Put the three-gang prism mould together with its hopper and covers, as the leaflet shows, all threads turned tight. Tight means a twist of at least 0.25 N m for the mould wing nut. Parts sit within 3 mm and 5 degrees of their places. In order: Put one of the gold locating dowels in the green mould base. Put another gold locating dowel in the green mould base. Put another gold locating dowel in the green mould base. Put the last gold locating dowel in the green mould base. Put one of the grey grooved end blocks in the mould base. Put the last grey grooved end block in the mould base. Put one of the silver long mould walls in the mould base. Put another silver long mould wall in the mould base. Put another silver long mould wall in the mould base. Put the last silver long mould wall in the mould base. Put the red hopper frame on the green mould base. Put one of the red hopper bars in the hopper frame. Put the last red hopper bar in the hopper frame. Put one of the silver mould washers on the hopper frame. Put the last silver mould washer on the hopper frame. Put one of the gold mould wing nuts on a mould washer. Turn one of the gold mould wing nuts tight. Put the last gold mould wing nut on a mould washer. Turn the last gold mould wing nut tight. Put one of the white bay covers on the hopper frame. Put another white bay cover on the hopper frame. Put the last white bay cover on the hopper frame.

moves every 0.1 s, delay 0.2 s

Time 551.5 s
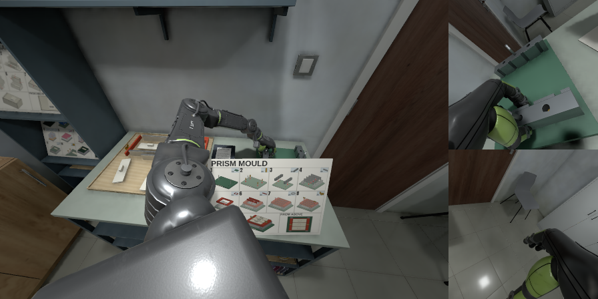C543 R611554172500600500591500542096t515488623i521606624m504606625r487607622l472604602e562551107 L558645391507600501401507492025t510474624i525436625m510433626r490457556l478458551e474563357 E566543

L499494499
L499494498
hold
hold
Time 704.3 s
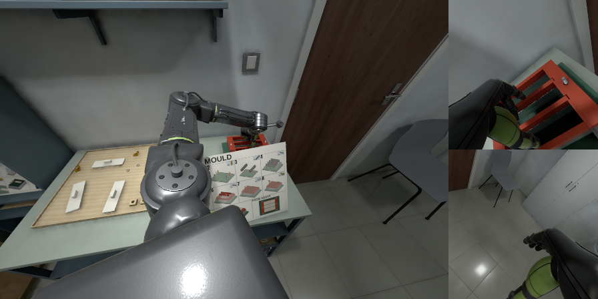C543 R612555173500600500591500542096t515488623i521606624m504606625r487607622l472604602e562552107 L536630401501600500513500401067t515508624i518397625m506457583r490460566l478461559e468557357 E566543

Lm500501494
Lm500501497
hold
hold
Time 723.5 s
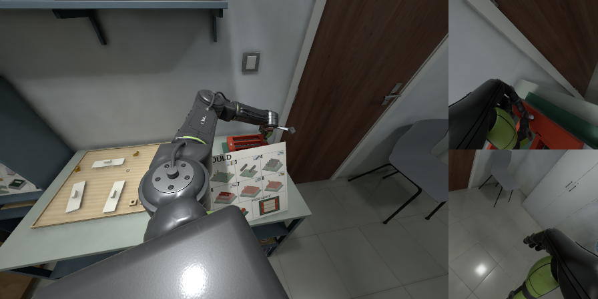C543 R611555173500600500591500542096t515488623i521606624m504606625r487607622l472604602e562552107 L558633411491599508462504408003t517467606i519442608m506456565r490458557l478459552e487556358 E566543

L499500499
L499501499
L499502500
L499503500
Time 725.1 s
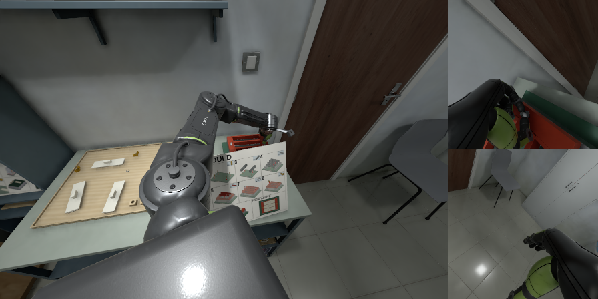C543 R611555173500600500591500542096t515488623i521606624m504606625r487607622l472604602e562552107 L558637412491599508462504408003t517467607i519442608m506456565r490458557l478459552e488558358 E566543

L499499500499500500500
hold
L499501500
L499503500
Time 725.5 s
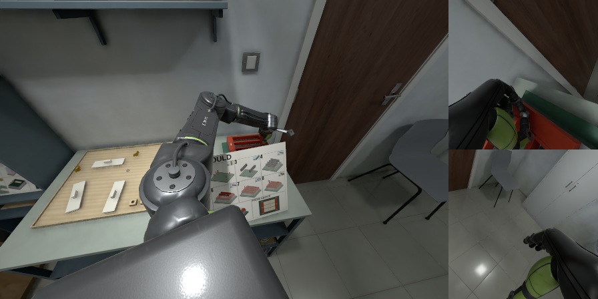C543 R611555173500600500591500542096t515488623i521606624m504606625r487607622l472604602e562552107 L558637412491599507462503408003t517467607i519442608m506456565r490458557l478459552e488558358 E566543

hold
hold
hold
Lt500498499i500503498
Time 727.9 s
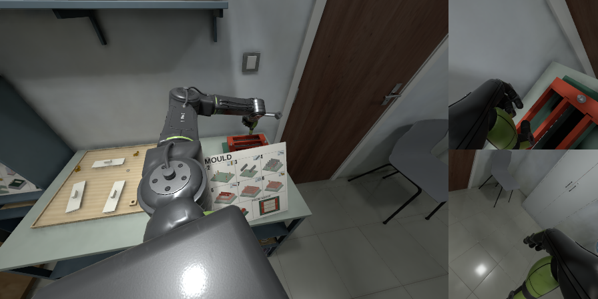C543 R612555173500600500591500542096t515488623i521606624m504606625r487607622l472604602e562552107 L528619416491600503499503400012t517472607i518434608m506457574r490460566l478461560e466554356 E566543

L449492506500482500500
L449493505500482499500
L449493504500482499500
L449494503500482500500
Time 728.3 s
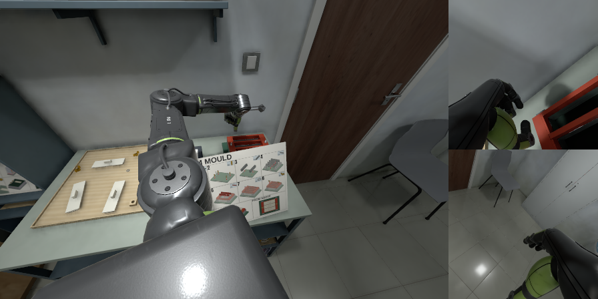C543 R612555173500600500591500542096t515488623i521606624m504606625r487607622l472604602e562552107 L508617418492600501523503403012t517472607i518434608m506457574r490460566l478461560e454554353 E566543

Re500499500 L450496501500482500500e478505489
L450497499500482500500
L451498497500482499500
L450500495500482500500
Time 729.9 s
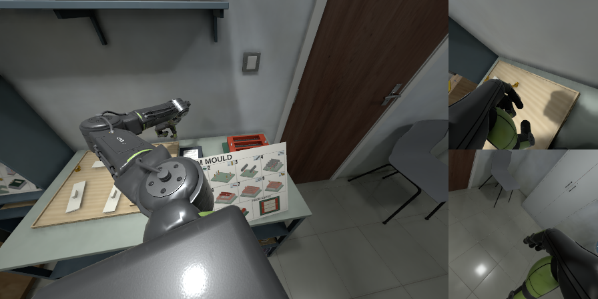C543 R612555173500600500591500542096t515488623i521606624m504606625r487607622l472604602e563552107 L421626398498600497598501482012t517472607i518434608m506457574r490460566l478461560e420561326 E566543

L458515473501483500500e488510479
L458515473501483500500
L458514474501483500500
L458514474501483500500
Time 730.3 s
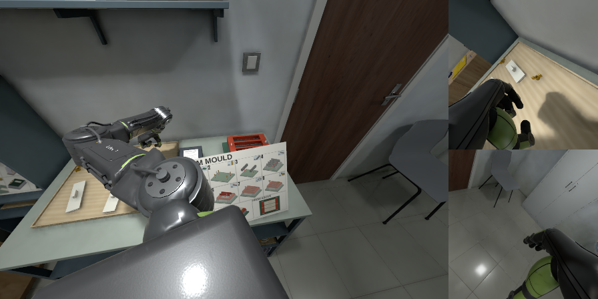C543 R612555173500600500591500542096t515488623i521606624m504606625r487607622l472604602e563552107 L404633388500600498600501505012t517472607i518434608m506457574r490460566l478461560e415564318 E566543

L458514474500483500500
L460516474500483500500
L465520477501485501500
L471522482501488501500
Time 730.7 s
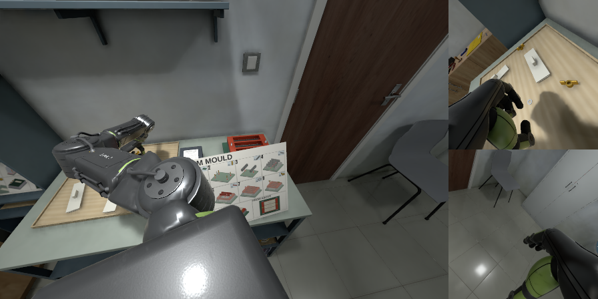C543 R612555173500600500591500542096t515488623i521606624m504606625r487607622l472604602e563552107 L385640377501600499595500531012t517472607i518434608m506457574r490460566l478461560e413568312 E566543

L484521490
L495517496500498500500
L500508499
hold
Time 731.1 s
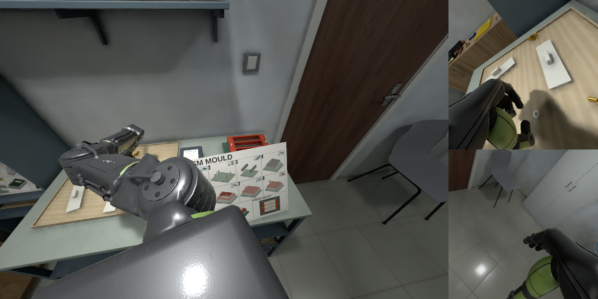C543 R612555173500600500591500542096t515488623i521606624m504606625r487607622l472604602e563552107 L377650371501600500591500541011t517472607i518434608m506457574r490460566l478461560e415573312 E566543

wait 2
L501499500
L502499501
L503499501
hold
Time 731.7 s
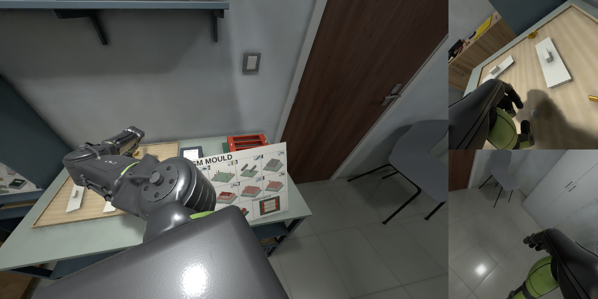C543 R612555173500600500591500542096t515488623i521606624m504606625r487607622l472604602e563552107 L377650372501600500591500541011t517472607i518434608m506457574r490460566l478461560e415574312 E566543

hold
L500500500t500501500
L497506501t500502500i500498500
L494511503501500500500
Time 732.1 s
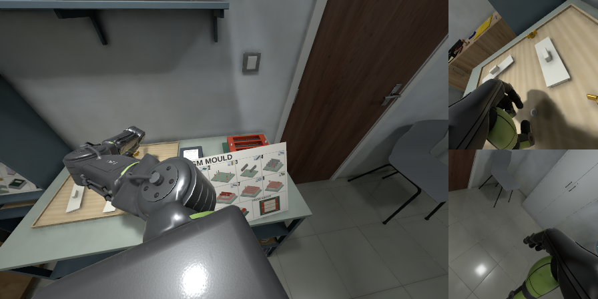C543 R612555173500600500591500542096t515488623i521606624m504606625r487607622l472604602e563552107 L377650372500600499591500542012t517472607i518434608m506457574r490460566l478461560e415574313 E566543

L494513503
L496512501501499500500
L499507500
L501501500
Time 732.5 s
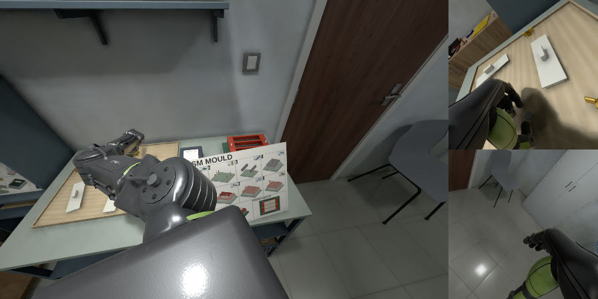C543 R612555173500600500591500542096t515488623i521606624m504606625r487607622l472604602e563552107 L374657373501600501591499542014t517474607i518432608m506457574r490460566l478461560e418578315 E566543

hold
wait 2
L501499500
L501500500
hold
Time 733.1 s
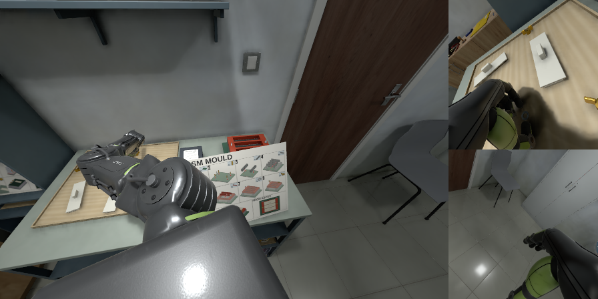C543 R612555173500600500591500542096t515488623i521606624m504606625r487607622l472604602e563552107 L375657373501600501591499542014t517474607i518432608m506457574r490460566l478461560e418578315 E566543

hold
L501499500
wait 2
Lt500495500i500506500
hold
Li500506500
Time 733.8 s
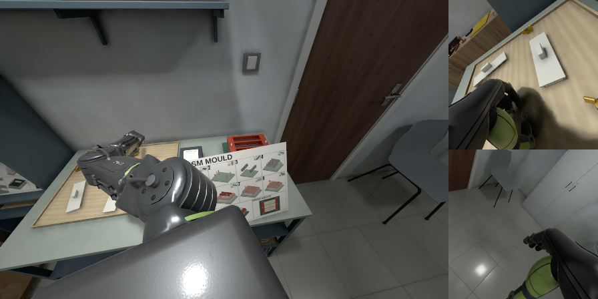C543 R612555173500600500591500542096t515488623i521606624m504606625r487607622l472604602e563552107 L375657373501600501591499542010t517471607i517435608m506457574r490460566l478461560e418578315 E566543

Li501506500
Lt500499500i501506500
Lt500498500i501506500
Lt500497499i500506499
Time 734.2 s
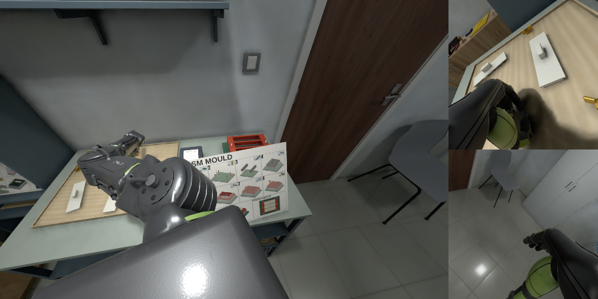C543 R612555173500600500591500542096t515488623i521606624m504606625r487607622l472604602e563552107 L375657373501600501591499542004t517468607i518442609m506457574r490460566l478461560e418578315 E566543

Lt500500499i500502499
Lt501497498i501504497m500500498r500500499l501500498
L501500500t501496498m500500497r500500497
Lt500495498i501505497m500500497l501500497
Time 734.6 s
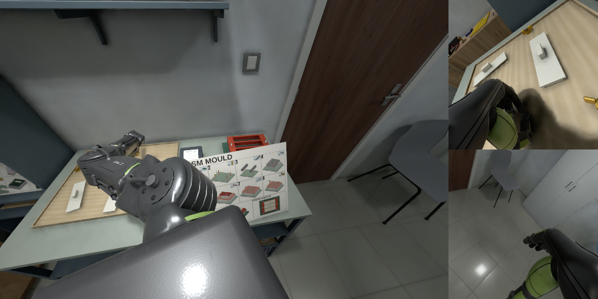C543 R612555173500600500591500542096t515488623i521606624m504606625r487607622l472604602e563552107 L375657373501600501591499542003t518468607i518443609m506457573r490460565l479461559e418578315 E566543

L501500500i501506497m500500497r500500497
Lm500500497r500500497l501500497
hold
Lm500500497r500500497l500500498
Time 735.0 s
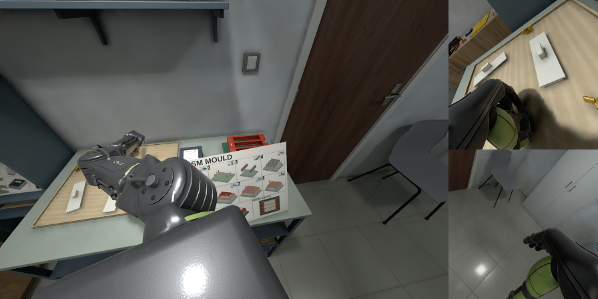C543 R612555173500600500591500542096t515488623i521606624m504606625r487607622l472604602e563552107 L374657373501600501591499542003t518468607i518443609m506457569r490460562l479461556e418578316 E566543

hold
Lm500500497r500499498l500499498
hold
hold
L501498500m500499499r500499499l500499499
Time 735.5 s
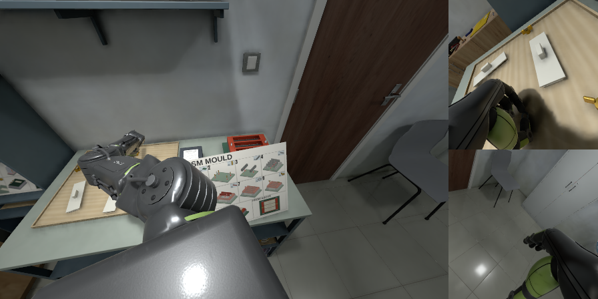C543 R612555173500600500591500542096t515488623i521606624m504606625r487607622l472604602e563552107 L374657373501600501591499542003t518467607i518443609m506457565r490459559l479460553e418578316 E566543

L501496500
L501493500
L503490501500501501500
L511490506500504501500
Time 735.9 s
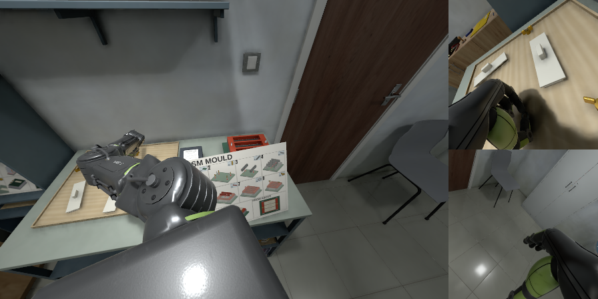C543 R612555173500600500591500542096t515488623i521606624m504606625r487607622l472604602e563552107 L375655373501600501591499542003t517468607i518443609m506456564r490458558l478459552e418578315 E566543

L520491513500507500500
L530490522500511500500
L539487529500514500500
L543486530499515500500
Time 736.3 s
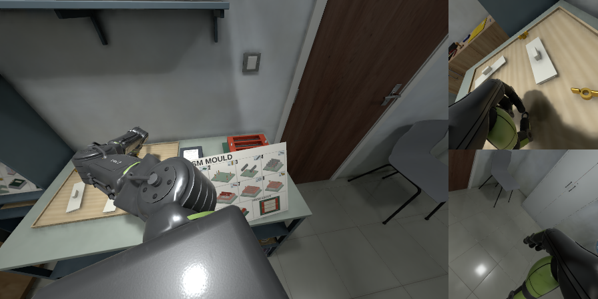C543 R612555173500600500591500542096t515488623i521606624m504606625r487607622l472604602e563552107 L383652379500600501595499532003t517468607i518443609m506456564r490458558l478459552e417575316 E566543

L544486529499516500500
L545486528500516500500
L545485527500516500500
L546485526500517500500
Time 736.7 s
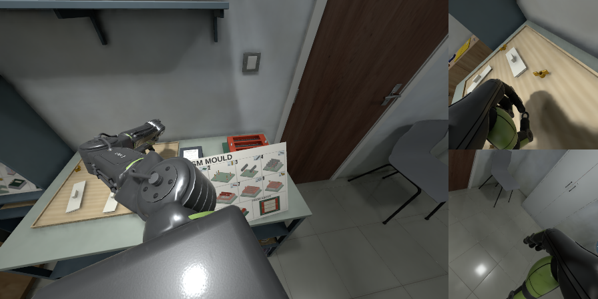C543 R612555173500600500591500542096t515488623i521606624m504606625r487607622l472604602e563552107 L404645393500600500600500506003t517468607i518443609m506456564r490458558l478459552e419572322 E566543

L547486524500517500500
L548487522500517500500
L549486521500517500500
L550486519500517499500
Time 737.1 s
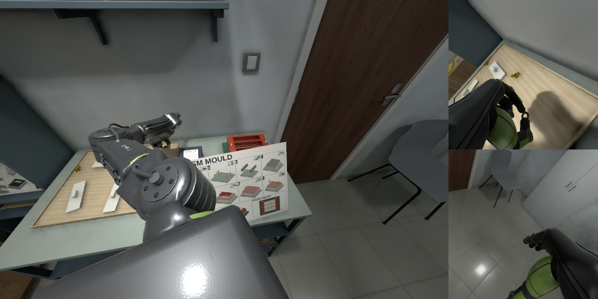C543 R612555173500600500591500542096t515488623i521606624m504606625r487607622l472604602e563552107 L424639404500600500598500480003t517468607i518443609m506456564r490458558l478459552e424568328 E566543

L551486516499517499500
L551487513499517500500e513496514
L552487510500518500500e512497512
L553487506500518500500e512495512
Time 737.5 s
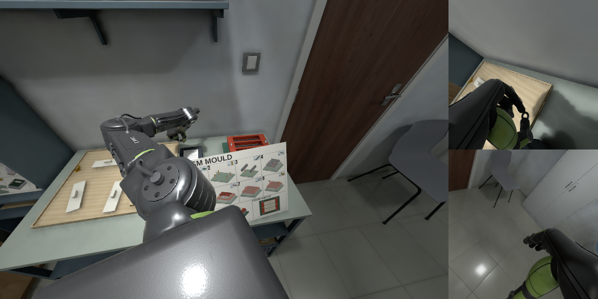C543 R612555173500600500591500542096t515488623i521606624m504606625r487607622l472604602e562552107 L444634410500600499591500458003t517468607i518443609m506456564r490458558l478459552e429565335 E566543

L553488502500517500500e512495511
L552489497500517500500
L553489492500517500500
L552490489500517500500
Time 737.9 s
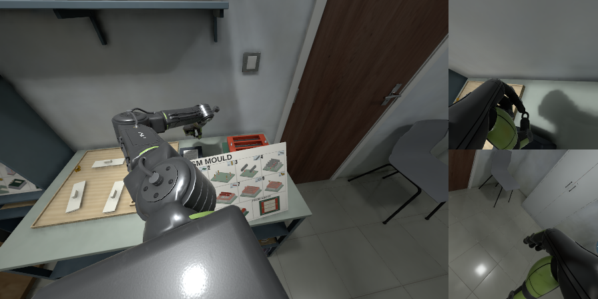C543 R612556173500600500591500542096t515488623i521606624m504606625r487607622l472604602e562552107 L467629411500600500576500435003t517468607i518443609m506456564r490458558l478459552e434563340 E566543

L552490487500517499500
L552490487500516499500
L552491487500516500500
L549496488500516500500
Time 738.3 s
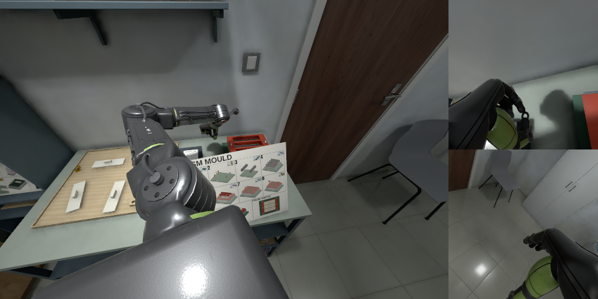C543 R612556173500600500591500542096t515488623i521606624m504606625r487607622l472604602e562552107 L490625406500600500557500418003t517468607i518443609m506456564r490458558l478459552e441560345 E566543

L543502489499514500500
L527511493499508500500
L511516497500504499500
L502511499
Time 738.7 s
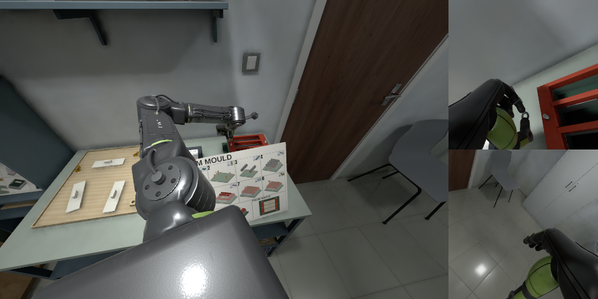C543 R612556173500600500591500542096t515488623i521606624m504606625r487607622l472604602e562552107 L508628402499600500539500408003t517468607i518443609m506456564r490458558l478459552e449556351 E566543

hold
hold
hold
hold
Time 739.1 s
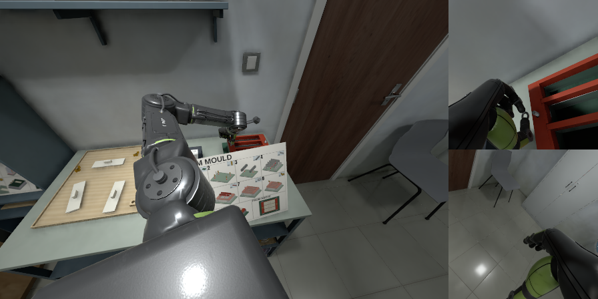C543 R612556173500600500591500542096t515488623i521606624m504606625r487607622l472604602e562552107 L508630402500600500539500408003t517468607i518443609m506456564r490458558l478459552e450556351 E566543

hold
L499499499
hold
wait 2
L501500501500500498500
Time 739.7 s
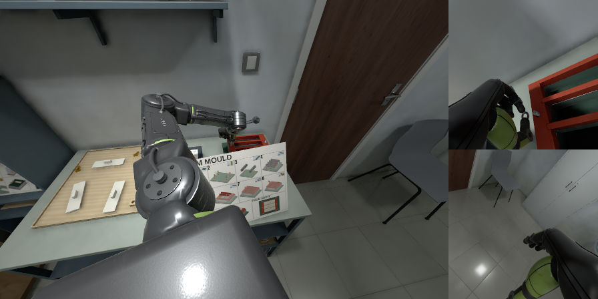C543 R612556173500600500591500542096t515488623i521606624m504606625r487607622l472604602e562552107 L508630401500600500539500408003t517468607i518443609m506456564r490458558l478459552e450556351 E566543

L502502503499500496500
L502503505499500494500
L502504505499500493500
L502506504499500494500
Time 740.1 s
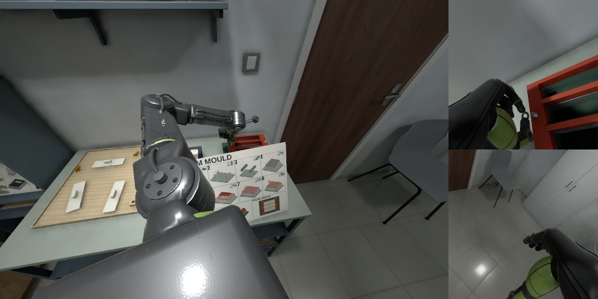C543 R612556173500600500591500542096t515488623i521606624m504606625r487607622l472604602e562552107 L509631403505600499539497408003t517468607i518443609m506456564r490458558l478459552e449556351 E566543

L501506502499500496500
L501503500500500498500
hold
L500499500
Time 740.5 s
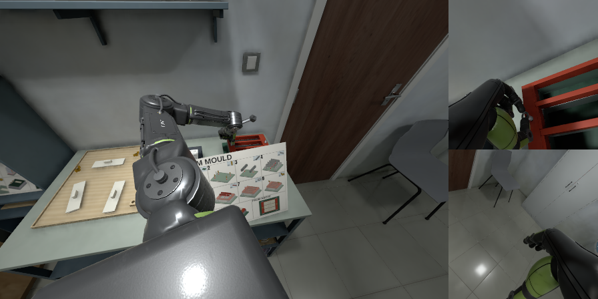C543 R612556173500600500591500542096t515488623i521606624m504606625r487607622l472604602e562552107 L510633404512599498538493408003t517468607i518443609m506456564r490458558l478459552e449557350 E566543

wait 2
L500500499
L500501499
hold
L500500500
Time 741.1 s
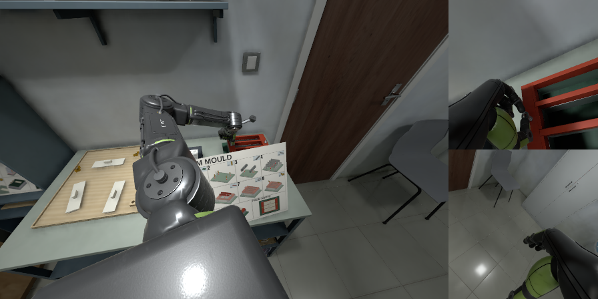C543 R612556173500600500591500542096t515488623i521606624m504606625r487607622l472604602e562552107 L510634404512599498538493408003t517468607i518443609m506456564r490458558l478459552e449557350 E566543

hold
L500500499
hold
L500500500
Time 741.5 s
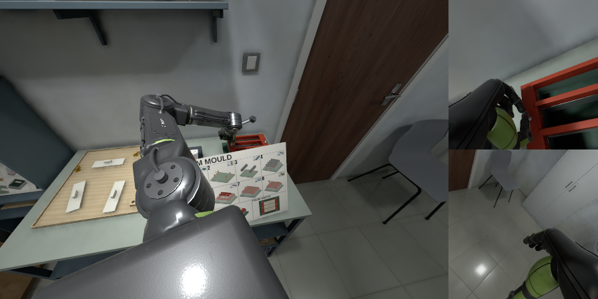C543 R612556173500600500591500542096t515488623i521606624m504606625r487607622l472604602e562552107 L510634404512599498538493408003t517468607i518443609m506456564r490458558l478459552e449556351 E566543

L500500500
L500499500
hold
hold
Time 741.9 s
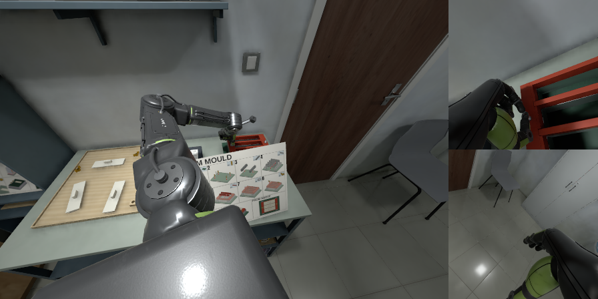C543 R612556173500600500591500542096t515488623i521606624m504606625r487607622l472604602e562552107 L510634404512599498538493408003t517468607i518443609m506456564r490458558l478459552e449556351 E566543

hold
hold
hold
L497494498
L494490497
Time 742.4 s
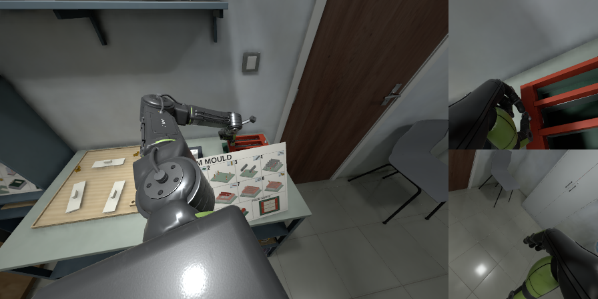C543 R612556173500600500591500542096t515488623i521606624m504606625r487607622l472604602e562552107 L510634404512599498538493408003t517468607i518443609m506456564r490458558l478459552e449556351 E566543

L492490497
L492492496
hold
L499498499
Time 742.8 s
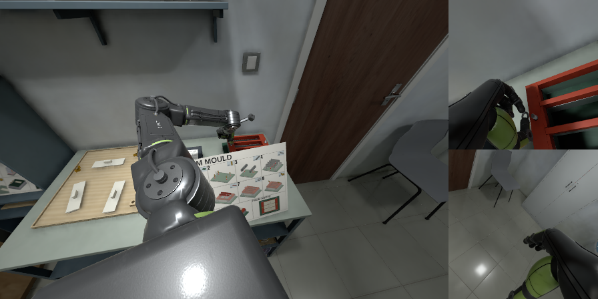C543 R612556173500600500591500542096t515488623i521606624m504606625r487607622l472604602e562552107 L507630403512599498538493408003t517468607i518443609m506456564r490458558l478459552e445558348 E566543

hold
hold
L505501501499500499500
L509503503498500499500
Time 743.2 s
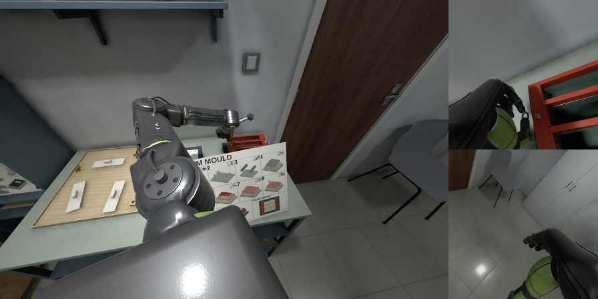C543 R612556173500600500591500542096t515488623i521606624m504606625r487607622l472604602e562552107 L507630403512599498538493408003t517468607i518443609m506456564r490458558l478459552e445558348 E566543

L508505503
L506506502499500500500
L502504501
hold
